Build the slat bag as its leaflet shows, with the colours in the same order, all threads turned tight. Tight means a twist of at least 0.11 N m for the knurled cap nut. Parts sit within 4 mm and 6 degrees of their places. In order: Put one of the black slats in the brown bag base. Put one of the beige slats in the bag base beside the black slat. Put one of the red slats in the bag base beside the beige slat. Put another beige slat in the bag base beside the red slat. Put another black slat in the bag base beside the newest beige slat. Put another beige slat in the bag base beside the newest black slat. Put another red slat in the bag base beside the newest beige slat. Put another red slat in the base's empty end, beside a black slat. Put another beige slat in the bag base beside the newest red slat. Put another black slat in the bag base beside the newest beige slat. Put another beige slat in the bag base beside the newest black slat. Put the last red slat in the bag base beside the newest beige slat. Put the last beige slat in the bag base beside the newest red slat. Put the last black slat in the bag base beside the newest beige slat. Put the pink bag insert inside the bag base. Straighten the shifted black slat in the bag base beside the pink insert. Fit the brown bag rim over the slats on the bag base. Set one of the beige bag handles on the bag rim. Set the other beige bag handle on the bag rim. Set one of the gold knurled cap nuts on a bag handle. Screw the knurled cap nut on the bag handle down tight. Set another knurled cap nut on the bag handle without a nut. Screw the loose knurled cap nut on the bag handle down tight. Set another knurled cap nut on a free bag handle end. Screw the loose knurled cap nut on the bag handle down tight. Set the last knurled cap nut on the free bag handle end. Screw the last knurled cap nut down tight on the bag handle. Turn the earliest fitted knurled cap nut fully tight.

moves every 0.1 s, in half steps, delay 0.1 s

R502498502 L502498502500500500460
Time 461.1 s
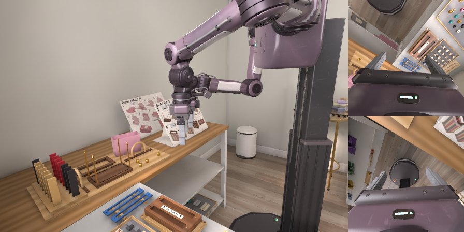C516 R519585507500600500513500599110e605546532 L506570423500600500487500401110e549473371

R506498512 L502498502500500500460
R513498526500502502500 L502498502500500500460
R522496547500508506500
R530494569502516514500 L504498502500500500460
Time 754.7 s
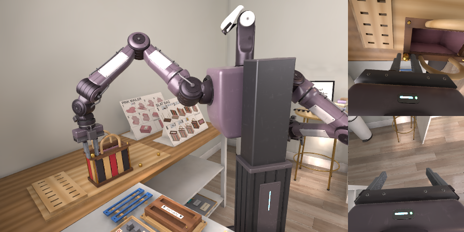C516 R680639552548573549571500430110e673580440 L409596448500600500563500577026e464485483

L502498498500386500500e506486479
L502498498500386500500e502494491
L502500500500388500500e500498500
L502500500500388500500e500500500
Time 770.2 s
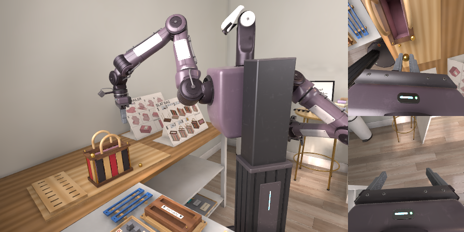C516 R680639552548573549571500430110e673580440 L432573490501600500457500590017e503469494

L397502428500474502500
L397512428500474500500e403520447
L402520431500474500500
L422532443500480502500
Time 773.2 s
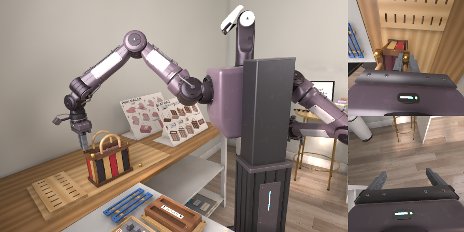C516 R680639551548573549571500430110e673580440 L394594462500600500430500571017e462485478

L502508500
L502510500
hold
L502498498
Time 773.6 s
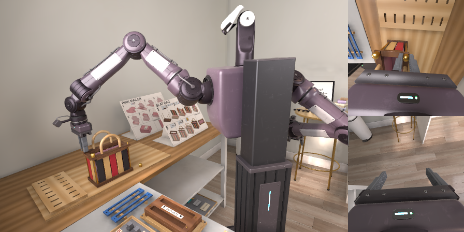C516 R680639551548573549571500430110e673580440 L394595463500600500430500571017e461486478

hold
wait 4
L502498500500544500500
L502498500500590500500
L502498500500606500500
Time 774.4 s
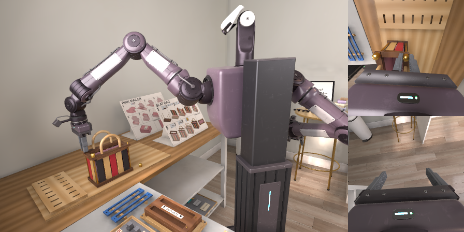C516 R680639551548573549571500430110e673580440 L394595463500600500433500574017e461486479

L502498500500608500500
L502498500500608500500
L502498500500608500500
L502498500500608500500
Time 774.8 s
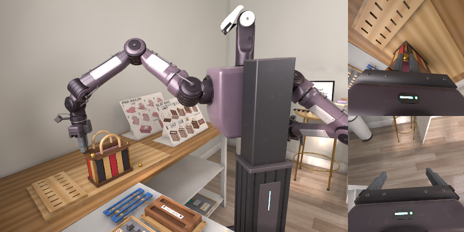C516 R680639552548573549571500430110e673580440 L394595463500600500507500600017e460492487

L504498499500608500500
L504498499500608500500e496526521
L504498499500606500500
L504498499500606500500
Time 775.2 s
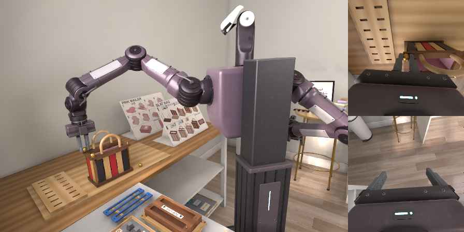C516 R680639552548573549571500430110e673580440 L394595463500600500584500555017e459498493

L504498497500608500500
L506498497500608500500e496518511
L506498497500608500500e498502502
L506498497500608500500e500498498
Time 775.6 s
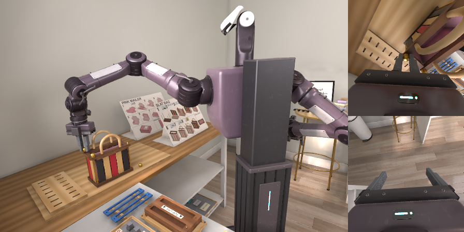C516 R680639552548573549571500430110e673580440 L394596463500600500597500477017e458504497

L506498497500608500500e500498498
L506498497500608498500e498504500
L504498497500608498500e498502498
L504498497500608500500e498502498
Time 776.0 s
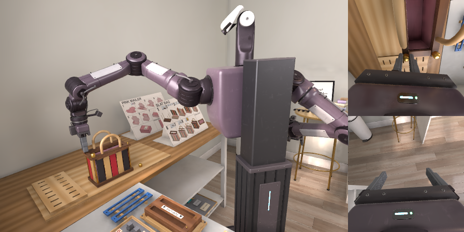C516 R680639551548573549571500430110e673580440 L395596463500600500549500413017e458504497

L504498497500606500500e500500500
L502498498500608500500
L502498498500600500500
L502498498500562500500
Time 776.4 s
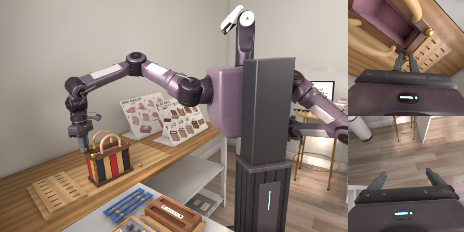C516 R680639551548573549571500430110e673580440 L395596463500600500470500404017e457506497

L504498497500522500500
hold
hold
L502498498500500500510
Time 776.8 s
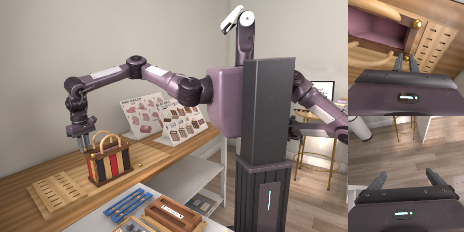C516 R680639551548573549571500430110e673580440 L395596463500600500445500416017e457508498

L502498498500500500509
hold
hold
L502498500500492500500e501490496
L502498500500452500500
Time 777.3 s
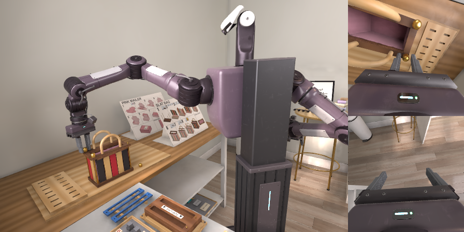C516 R680639551548573549571500430110e673580440 L395596462500600500445500416027e457508498

L502498500500412500500
L504498497500392500500
L502498498500388502500e507466480
L502498500500390502500
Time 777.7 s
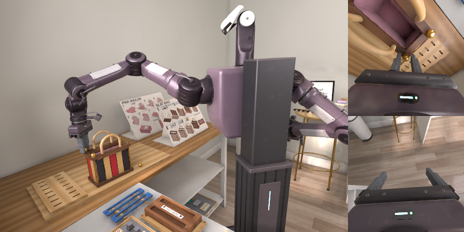C516 R680639551548573549571500430110e673580440 L395596462500600500498500400026e457503496

L502496500500390500500
L502498498500388500500
L502498498500388500500e507466472
L502498500500388500500
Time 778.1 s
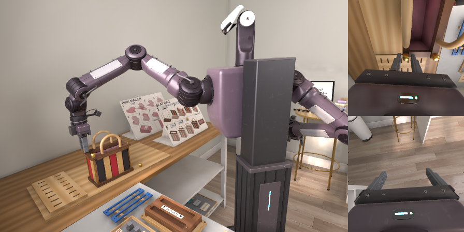C516 R680639551548573549571500430110e673580440 L394596462500600500573500432026e459497491

L502496500500388500500
L504498499500388502500
L502498500500390502500e510472466
L502498498500390500500
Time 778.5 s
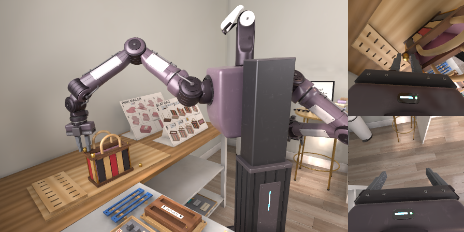C516 R680639551548573549571500430110e673580440 L395596463500600500599500510026e460490485

L502498498500388500500
L502498498500388500500
L502498500500388500500
L502498500500390500500e502494491
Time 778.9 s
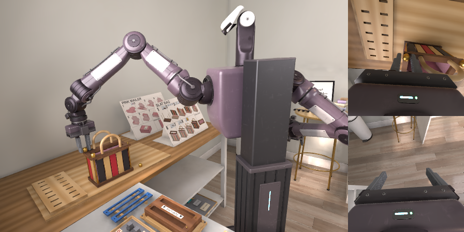C516 R680639551548573549571500430110e673580440 L394596462500600500559500581026e462485477

L502498498498390500500e501500506
L502498498498388500500e501498504
L502498500500388500500e500500502
L502498500500388502500e500500502
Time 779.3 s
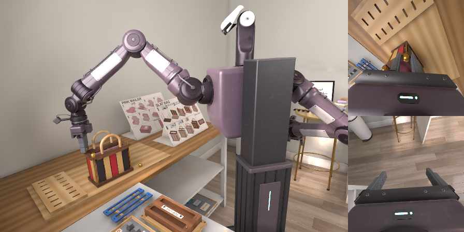C516 R680639552548573549571500430110e673580440 L394596463500600500479500598026e462484475

L502498498500388500500e502500500
L502496500500388500500e500500498
L502498498500388500500e500498498
L502498498500388500500e500498498
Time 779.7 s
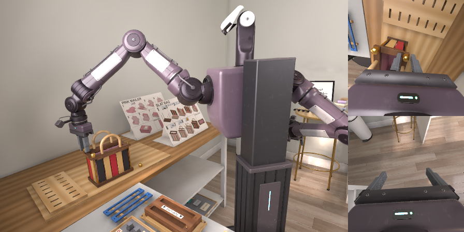C516 R680639551548573549571500430110e673580440 L394596463500600500413500549026e462484475

L504498497500390500500e500500500
L502498500500390500500e502500502
L502498500500396500500
L502498498500434500500
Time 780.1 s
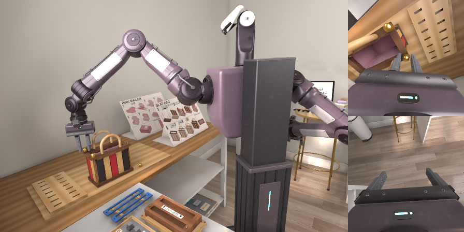C516 R680639551548573549571500430110e673580440 L394596463500600500405500467026e462484475

hold
Le500502508
L502498500500500500500
hold
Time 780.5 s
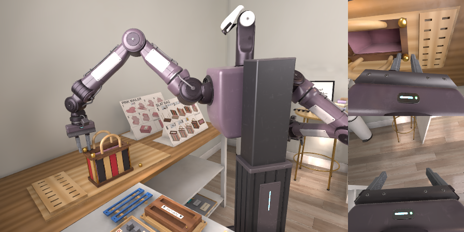C516 R680639551548573549571500430110e673580440 L394596463500600500419500442026e462483473

hold
L504498499500500502474
hold
hold
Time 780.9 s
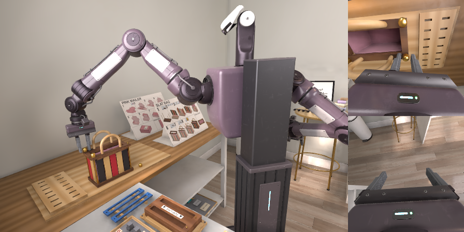C516 R680639551548573549571500430110e673580440 L394596463500600500419500441026e462483474

hold
L502498498
hold
L502498498500508500500
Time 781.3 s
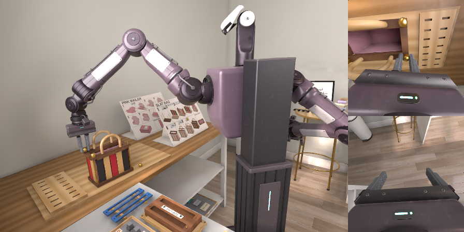C516 R680639551548573549571500430110e673580440 L395596463500600500419500441017e462483474

L502498498500548500500
L502498498500590500500
L502498498500608500500
L502498498500610500500
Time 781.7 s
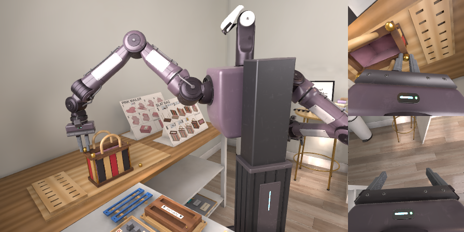C516 R680639551548573549571500430110e673580440 L395596463500600500401500483017e462485477

L502498498500610500500
L502498498500612500500
L502498498498612500500
L502498498498610500500
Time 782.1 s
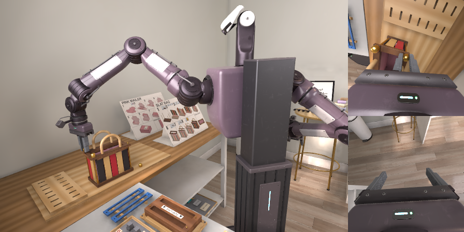C516 R680639551548573549571500430110e673580440 L394596463500600501422500562017e460490485

L502498498500610500500
L502498498500612500500
L502498498500612500500
L502498498500612500500
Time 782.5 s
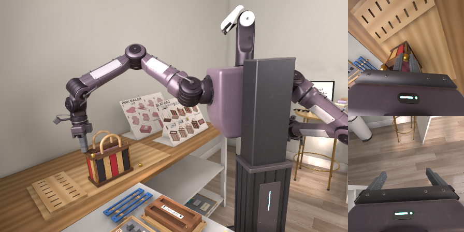C516 R680639551548573549571500430110e673580440 L394596463500600500495500600017e459497491

L502498498500612500500
L502498498500610500500
L502498498500610500500e500512508
L502498498500612500500e500502502
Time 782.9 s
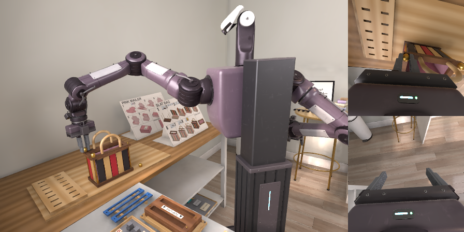C516 R680639552548573549571500430110e673580440 L394596463500600500571500570017e457504496

L502498498500612500500e500502502
L502498498500610500500e500498498
L502498498500612500500e502496498
L502498498500612500500e500502502
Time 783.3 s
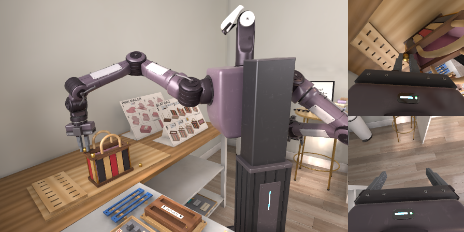C516 R680639551548573549571500430110e673580440 L395596463500600500600500494017e457504496

L502498498500612500500e500502502
L502498498500610500500e500500500
L502498498500610500500e498502500
L502498498500612500500e500498498
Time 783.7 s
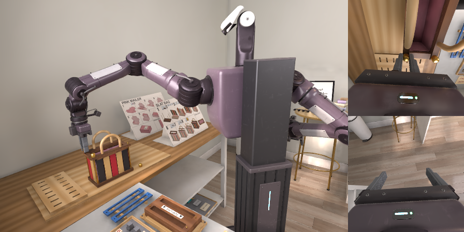C516 R680639551548573549571500430110e673580440 L395596463500600500562500421017e457504496

L502498498500612500500e498504500
L502498498500612500500e498504500
L502498498500612500500
L502498498500604500500e496520509
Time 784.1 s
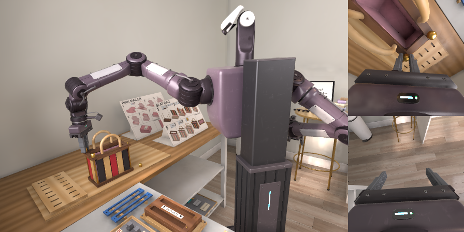C516 R680639551548573549571500430110e673580440 L395596463500600500482500402017e457505497

L502498498500564500500
L502498498500524500500
hold
hold
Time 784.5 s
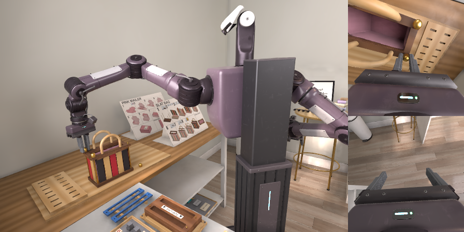C516 R680639552548573549571500430110e673580440 L395596463500600500445500417017e457507498

L502498498500500500510
L502498498500498500509
hold
L502498498500500500500
L502498500500494500500
L502498500500454500500
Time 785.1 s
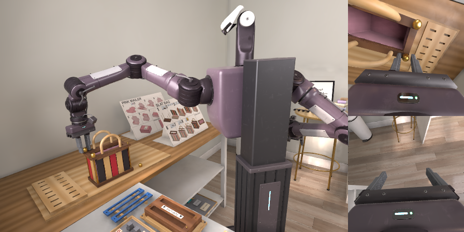C516 R680639551548573549571500430110e673580440 L394596463500600500445500416026e457507498

L502498500500410500500
L504498499500392500500e505466481
L502496498500388500500
L502496498500388500500
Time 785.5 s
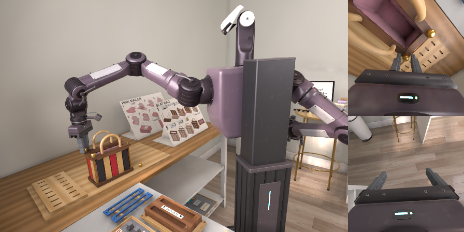C516 R680639552548573549571500430110e673580440 L394596463500600500497500400026e457503496

L502498498500388502500
L502498500500388502500e508466476
L504498499500390500500
L502498500500390500500
